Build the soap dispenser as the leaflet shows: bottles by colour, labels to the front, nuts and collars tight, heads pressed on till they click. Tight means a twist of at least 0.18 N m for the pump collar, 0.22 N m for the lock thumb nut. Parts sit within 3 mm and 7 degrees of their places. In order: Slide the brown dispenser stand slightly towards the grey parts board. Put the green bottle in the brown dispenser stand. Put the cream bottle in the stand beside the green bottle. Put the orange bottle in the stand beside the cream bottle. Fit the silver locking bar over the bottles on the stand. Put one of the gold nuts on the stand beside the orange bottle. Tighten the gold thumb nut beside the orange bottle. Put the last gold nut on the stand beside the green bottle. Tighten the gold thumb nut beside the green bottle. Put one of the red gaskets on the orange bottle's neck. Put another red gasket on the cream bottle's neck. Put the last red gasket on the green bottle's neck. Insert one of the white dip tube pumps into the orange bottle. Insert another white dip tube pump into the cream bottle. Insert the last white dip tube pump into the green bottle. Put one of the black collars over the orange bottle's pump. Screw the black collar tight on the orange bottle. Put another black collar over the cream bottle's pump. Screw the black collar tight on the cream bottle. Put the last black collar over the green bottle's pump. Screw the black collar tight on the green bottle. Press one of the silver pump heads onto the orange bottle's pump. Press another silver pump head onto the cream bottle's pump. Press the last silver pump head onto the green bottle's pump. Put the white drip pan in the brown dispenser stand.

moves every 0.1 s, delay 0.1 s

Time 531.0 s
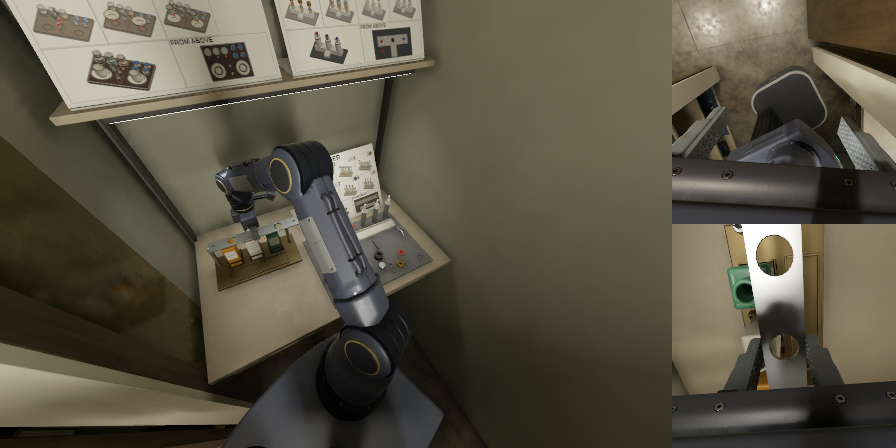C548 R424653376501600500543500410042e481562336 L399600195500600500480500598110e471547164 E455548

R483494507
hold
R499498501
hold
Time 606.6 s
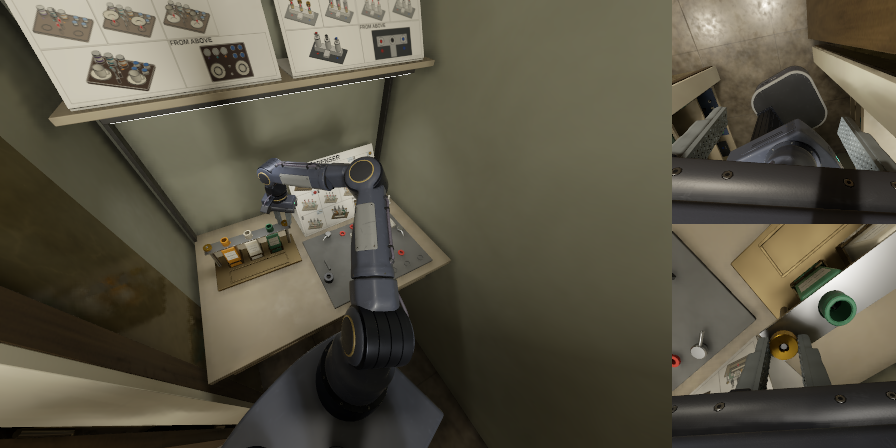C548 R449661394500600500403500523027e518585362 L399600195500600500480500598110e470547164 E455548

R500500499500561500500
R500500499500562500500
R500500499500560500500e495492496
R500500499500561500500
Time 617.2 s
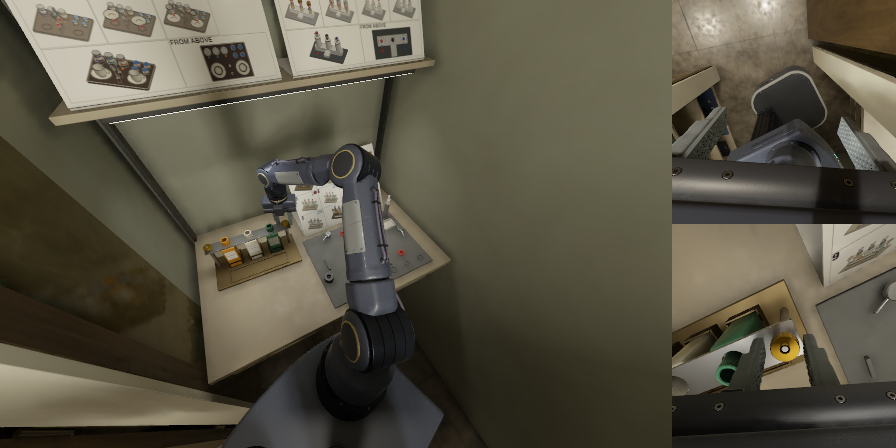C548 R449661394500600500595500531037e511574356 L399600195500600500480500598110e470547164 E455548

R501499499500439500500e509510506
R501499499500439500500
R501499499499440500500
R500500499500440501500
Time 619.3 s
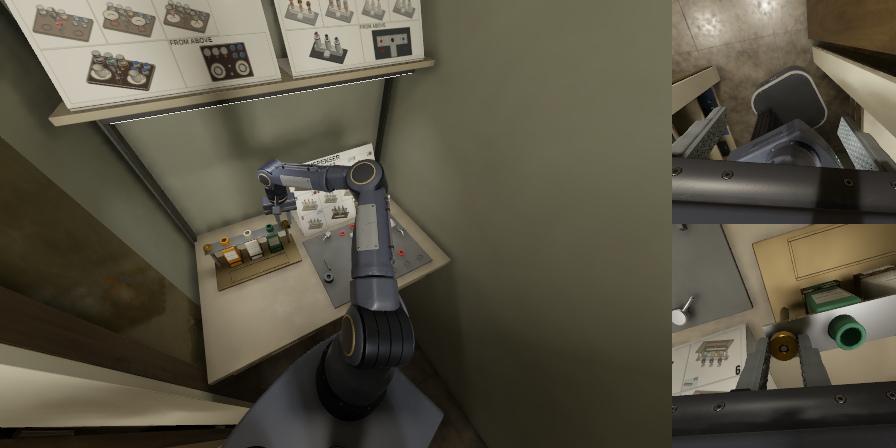C548 R449662394501600500404501473027e519587363 L399600195500600500480500598110e470547164 E455548

R500499499500535500500
R500499499501548500500e498494498
R500499499501555500500
R500499499500559500500
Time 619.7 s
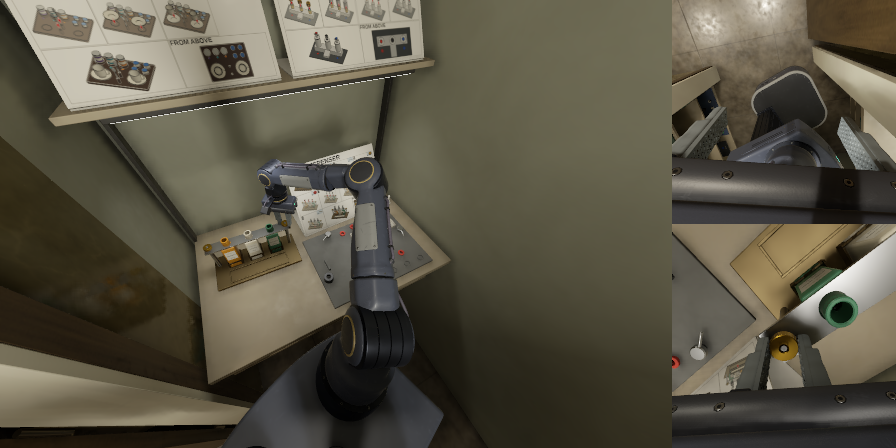C548 R449662394500600500403500523027e518585362 L399600195500600500480500598110e470547164 E455548

R500499499500561500500e495491496
R500499499500562500500
R500499499500561500500
R500499499500561500500e494491496
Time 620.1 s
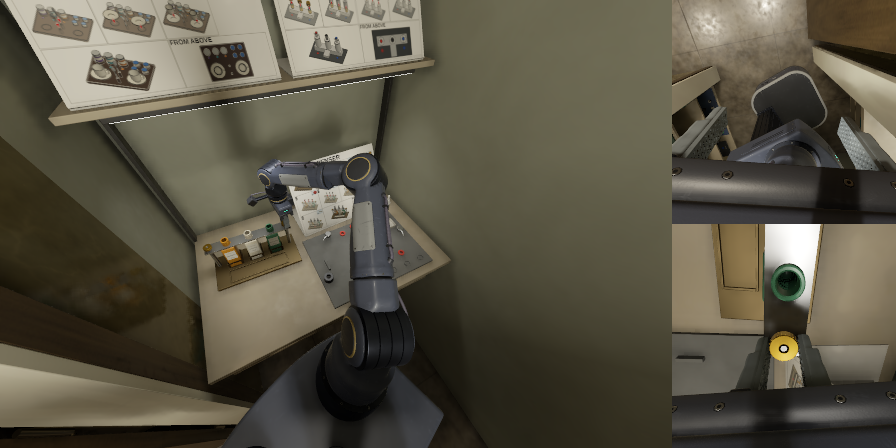C548 R449662394500600500454500589027e516582360 L399600195500600500480500598110e470547164 E455548

R500499499500560499500
R500499499500560499500
R500499499500561500500e494492496
R500499500500561500500
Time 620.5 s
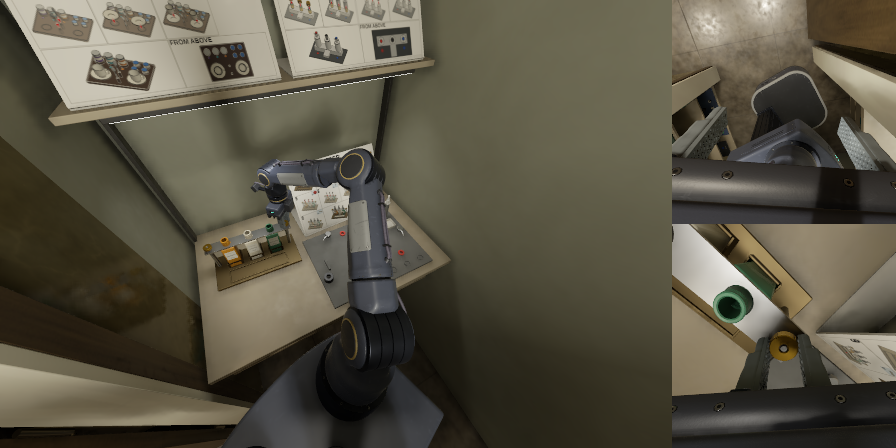C548 R449662394500600500537500593027e514577358 L399600195500600500480500598110e470547164 E455548

R500499500500560500500
R500499500501561500500e493492495
R500499500501561500500
R500499500501561499500
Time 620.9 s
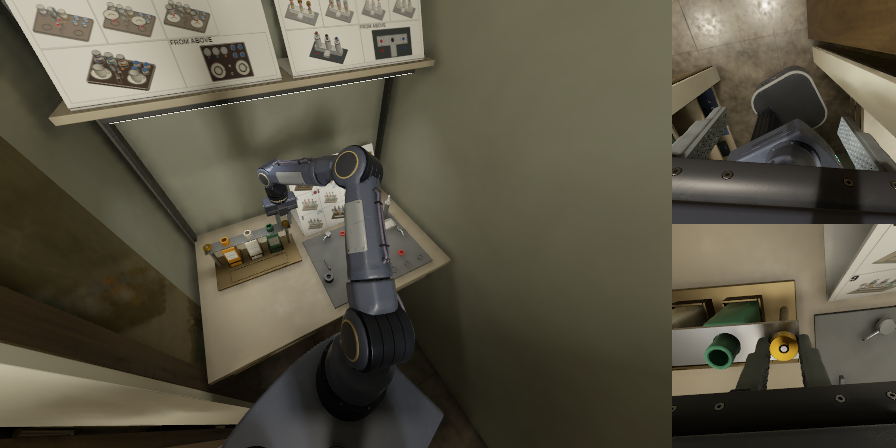C548 R449662394500600500594500533027e511574356 L399600195500600500480500598110e470547164 E455548

R500499500500560499500
R500499500500562500500e491492494
R500499500501561500500
R500499500501560499500
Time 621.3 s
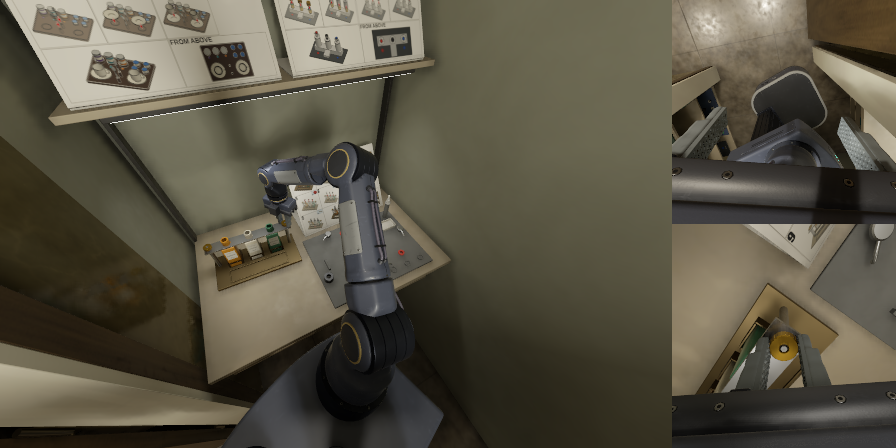C548 R449662394500600500587500451027e508570354 L399600195500600500480500598110e470547164 E455548

R500499500500561499500e490493494
R500499500500561500500
R501499500501561500500
R501499500501555500500
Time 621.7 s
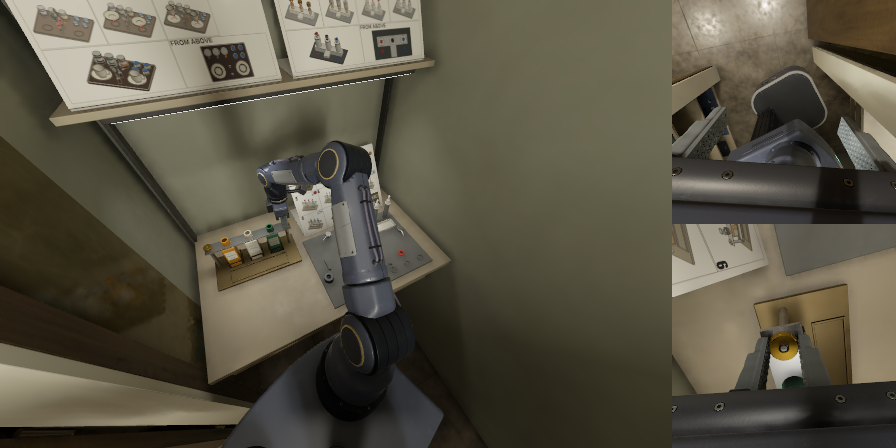C548 R449662394500600500521500402028e504568351 L399600195500600500480500598110e470547164 E455548

R501499500501546500500e494496495
R501499500500528500500
R501499499500512500500
R501499499
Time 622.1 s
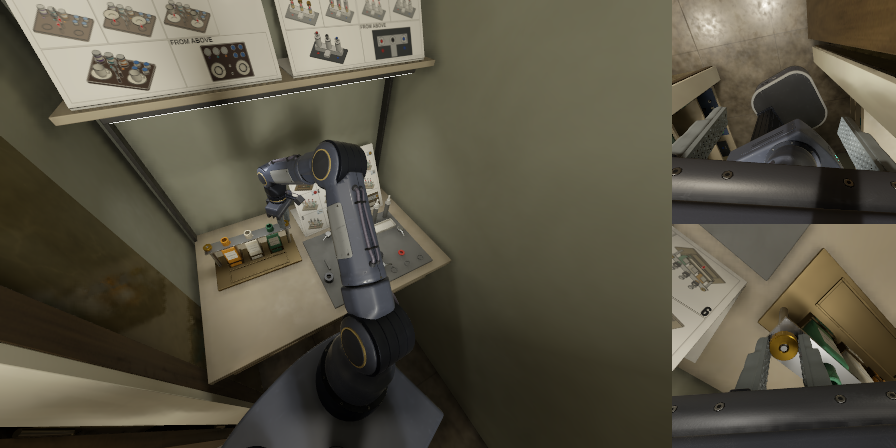C548 R449662394500600500468500405027e501566349 L399600195500600500480500598110e470547164 E455548

hold
R501499499500500500515
R501499499500500500513
hold
hold
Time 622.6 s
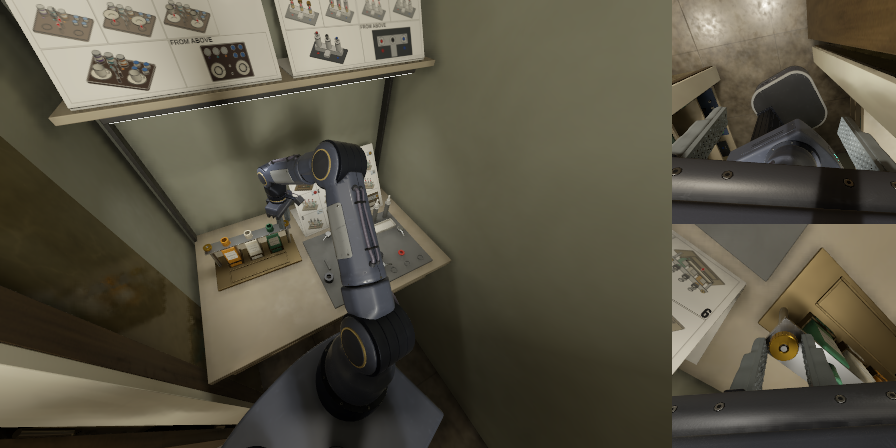C548 R449662394500600500468500405041e501566349 L399600195500600500480500598110e471547164 E455548

R500498499
R500494500
R501489500
R507486500
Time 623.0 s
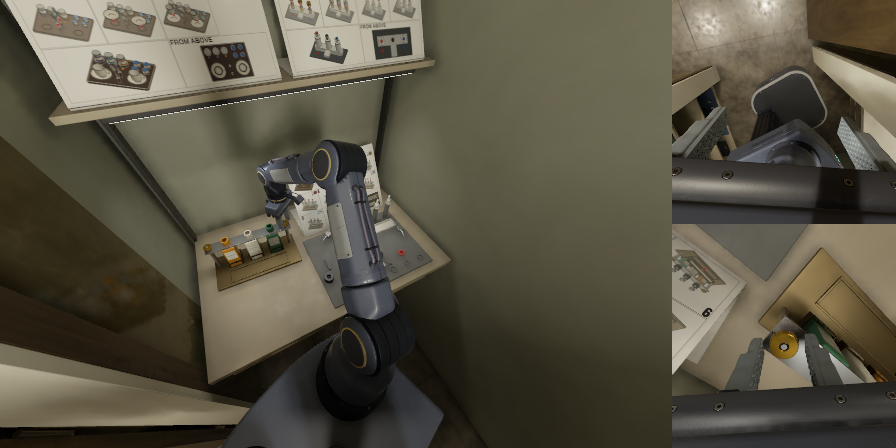C548 R449660394500600500468500405040e501565348 L399600195500600500480500598110e471547164 E455548

R514488500500498500506
R527497504500495500500
R538508506500493500500
R550517509500492500500
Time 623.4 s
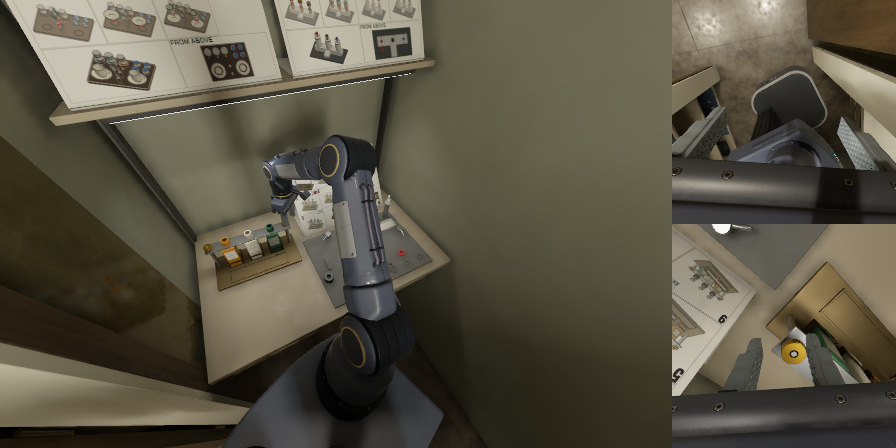C548 R457658396500600500472500404046e505562347 L399600195500600500480500598110e471547164 E455548

R554521509500491500500
R557523509500490500500
R557524509500490500500e531507506
R558524510500490500500
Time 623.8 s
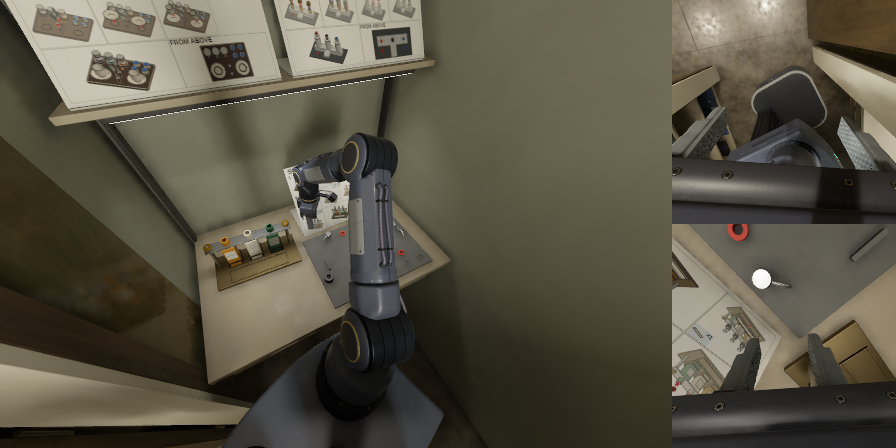C548 R481668400500600500487500401046e519563350 L399600195500600500480500598110e470547164 E455548

R555523510500490500500
R548520507500491500500
R539516506500493500500
R527510504500496500500
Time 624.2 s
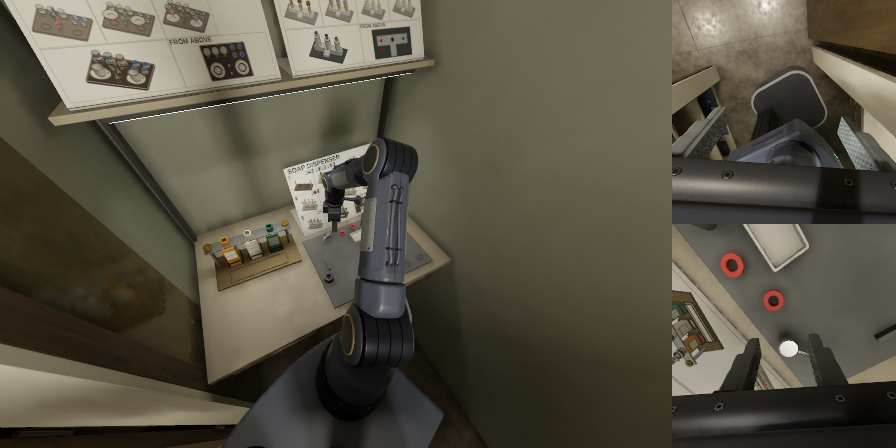C548 R499676404500600500499500400046e527566351 L399600195500600500480500598110e470547164 E455548

R518506502500497500500
R508503500
hold
hold
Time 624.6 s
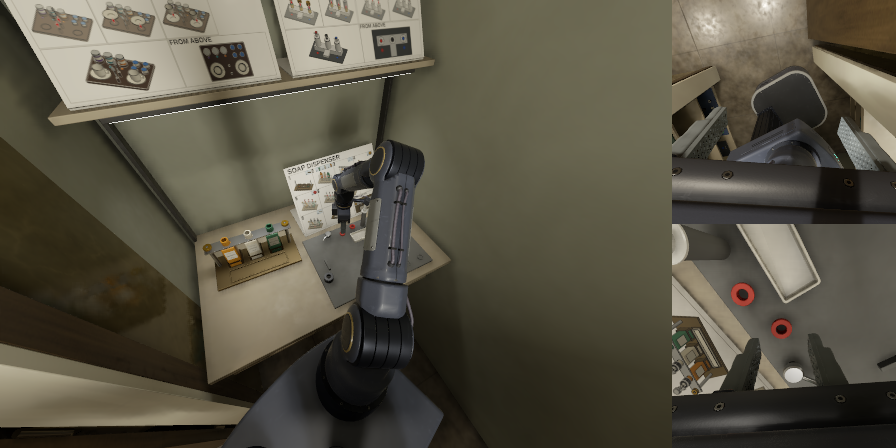C548 R505679405500600500503500400046e531568352 L399600195500600500480500598110e470547164 E455548

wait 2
R500504500
R500511501501500500500
R500520501
R500524501
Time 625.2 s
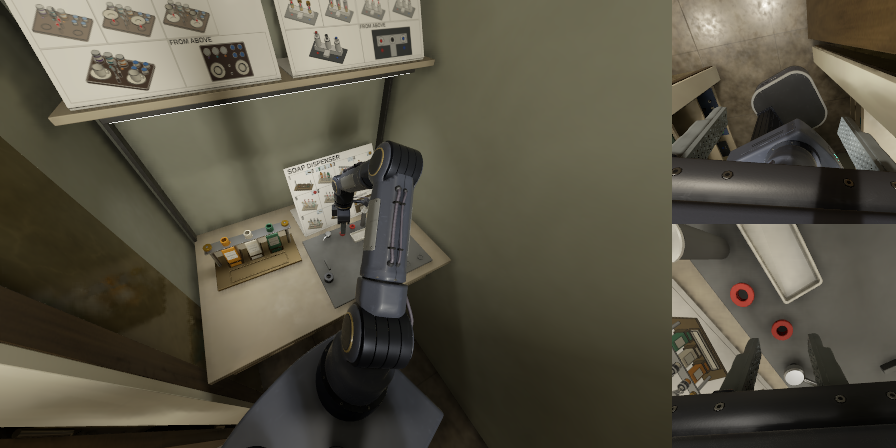C548 R505681406500600500503500400046e530569353 L399600195500600500480500598110e470547164 E455548

R500522500
R501513500
R501506499
hold
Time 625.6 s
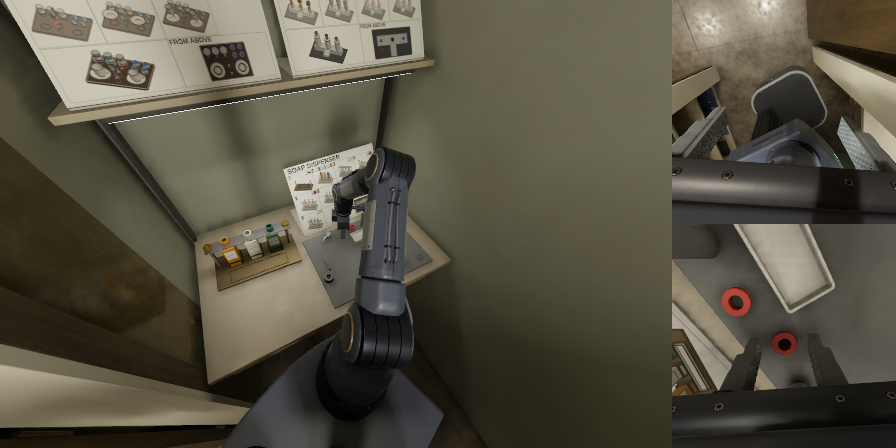C548 R505689406500600500503500400046e529575356 L399600195500600500480500598110e470547164 E455548

hold
R500499500500500500460
R500499500500500500460
R499499499500500500460
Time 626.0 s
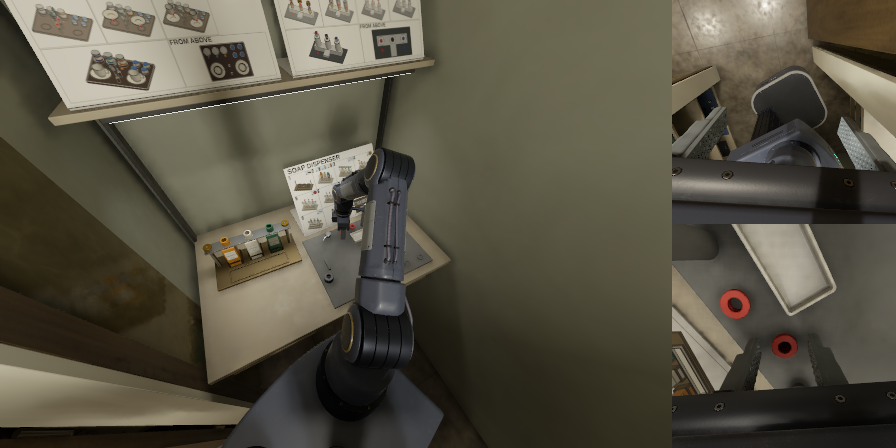C548 R505690406500600500503500400046e529575357 L399600195500600500480500598110e470547164 E455548

hold
R500499499500500500464
hold
hold
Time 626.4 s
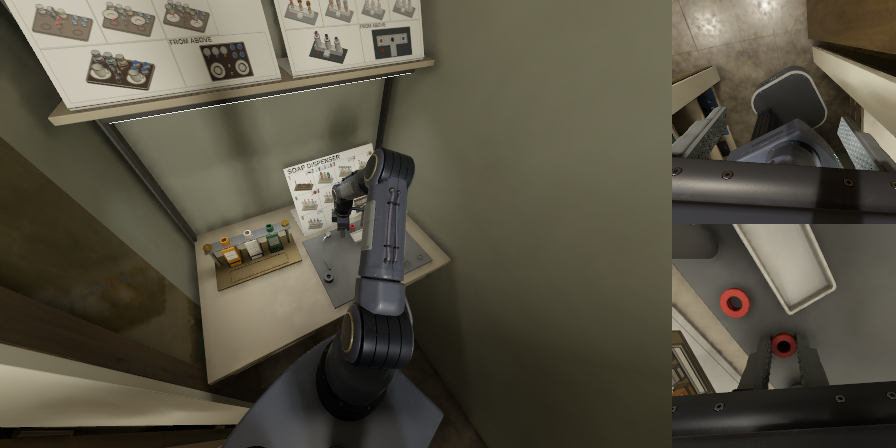C548 R505690406500600500503500400025e529575357 L399600195500600500480500598110e470547164 E455548

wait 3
R500493499e505497498
R499486499
R496474497
R489465494
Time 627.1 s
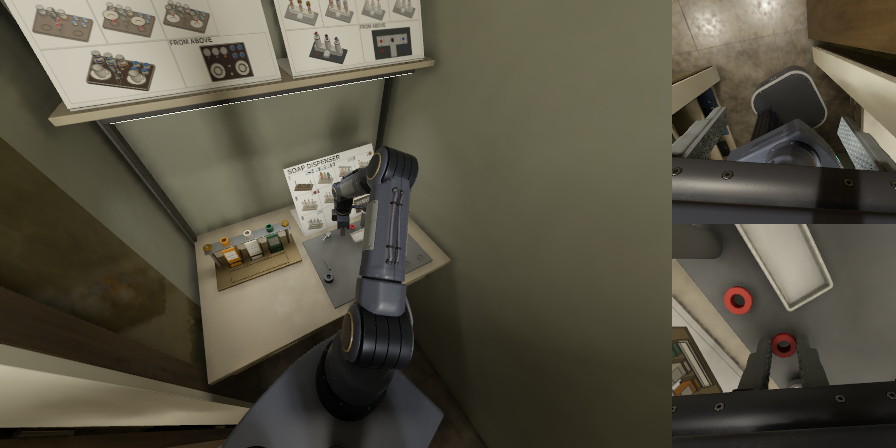C548 R504685406500600500502500400025e530572355 L399600195500600500480500598110e470547164 E455548

R476458488500499500500
R462457482500498500500
R453463477500497500500
R448468475e483483487
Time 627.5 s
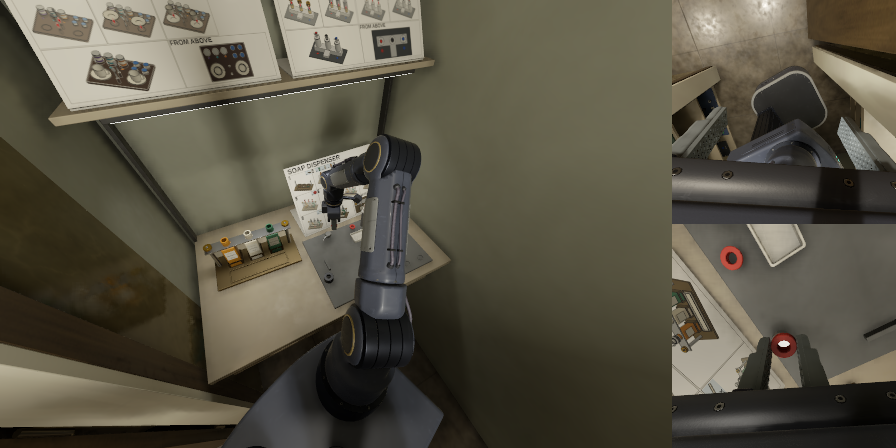C548 R491668399500600501505501400025e525561348 L399600195500600500480500598110e470547164 E455548

R446475474500498500500
R444477474500497500500
R443481473499497500500
R442482474500497500500
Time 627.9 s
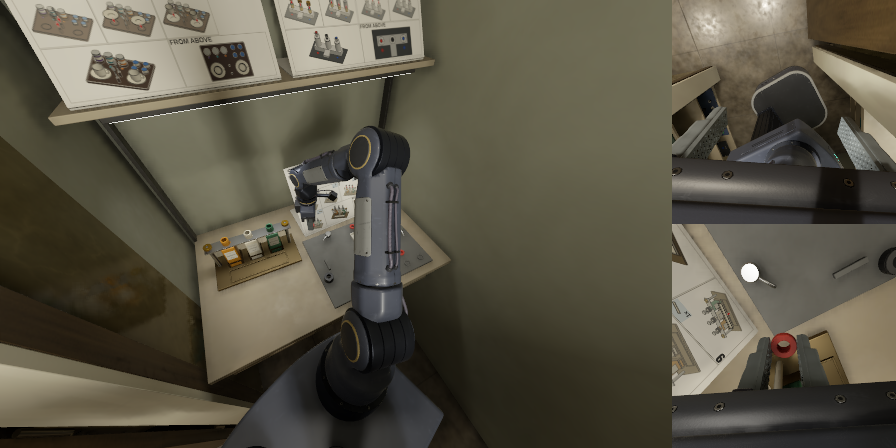C548 R472660390500600501508501400025e519557345 L399600195500600500480500598110e470547164 E455548

R441483474500498500500e473500498
R442483476500497500500
R442484478
R442483479500497501500
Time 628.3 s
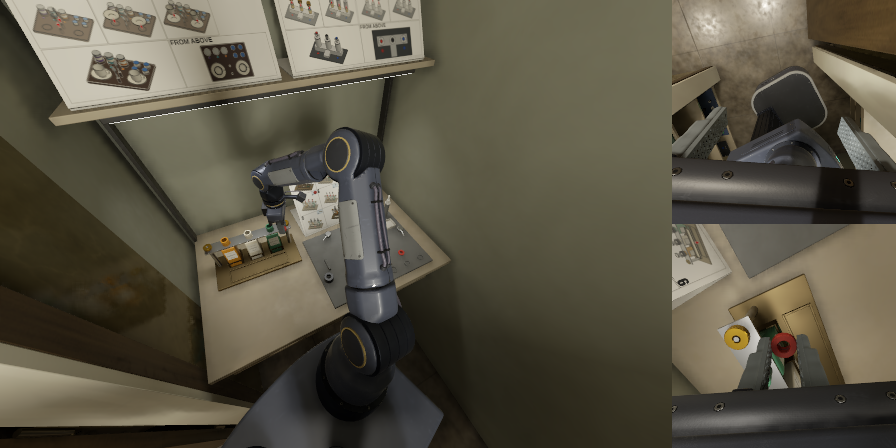C548 R448653380501600501512501401025e508557343 L399600195500600500480500598110e470547164 E455548

R440483482500497500500
R440483486500497500500
R439484490500498500500
R439485494500498501500
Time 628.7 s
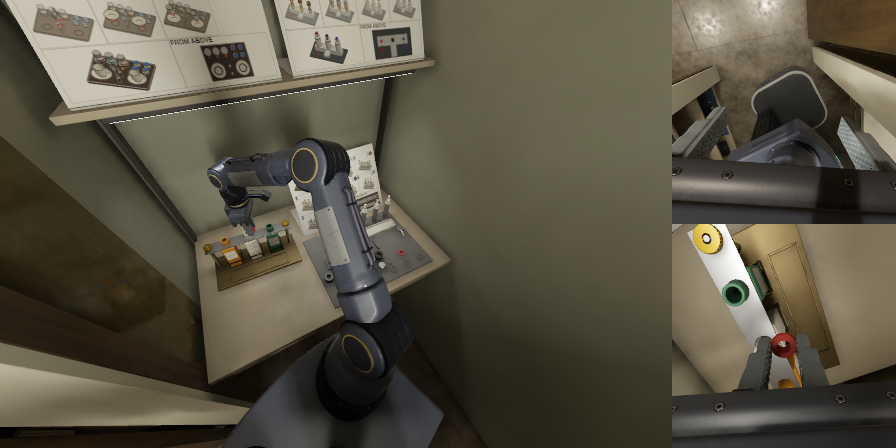C548 R420646372501600500516500401025e488563341 L399600195500600500480500598110e471547164 E455548

R445489497500498501500e456529496
R455494499501498500500e461530496
R470500500e472524496
R484504500
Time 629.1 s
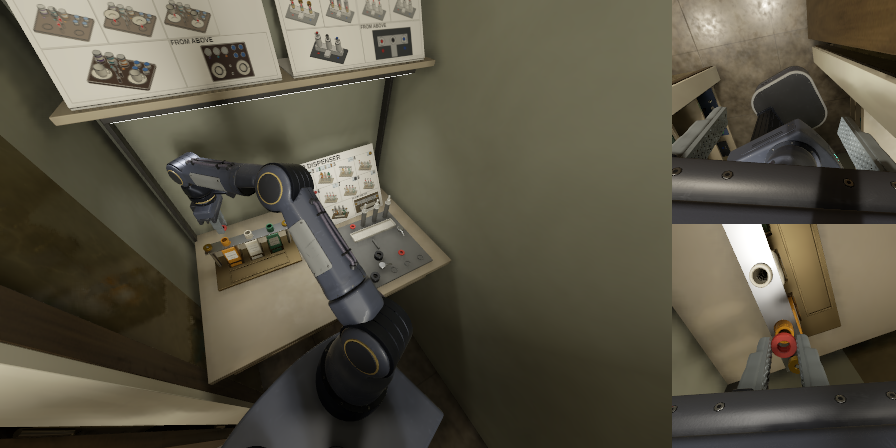C548 R402643371501600501518500402025e474572339 L399600195500600500480500598110e471547164 E455548

R494504500500499501500
hold
R502499500
hold
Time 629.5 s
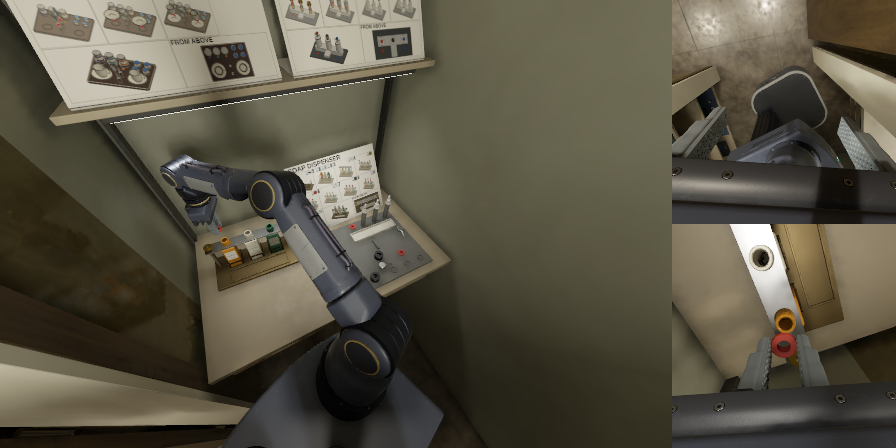C548 R399644371500600501519501402025e470576339 L399600195500600500480500598110e471547164 E455548

R502500499
R502506499
R502512499
R502520499
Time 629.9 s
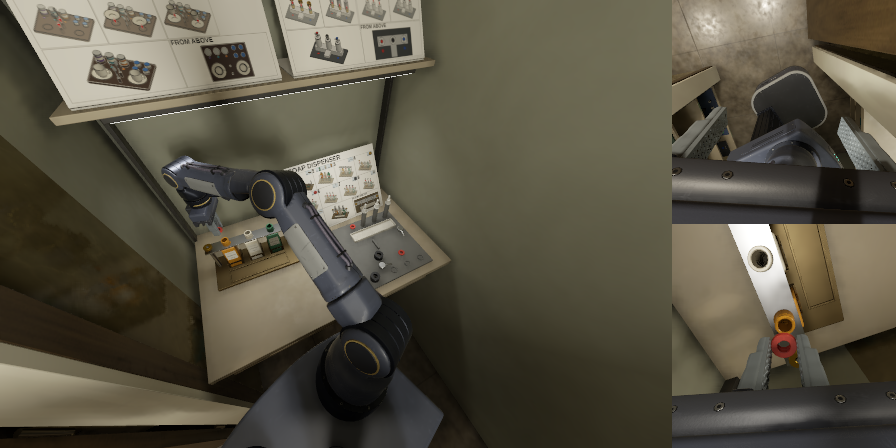C548 R400647371500600501519500402025e470576339 L399600195500600500480500598110e471547164 E455548

R502524499
R502520499
R501512499
R501507499
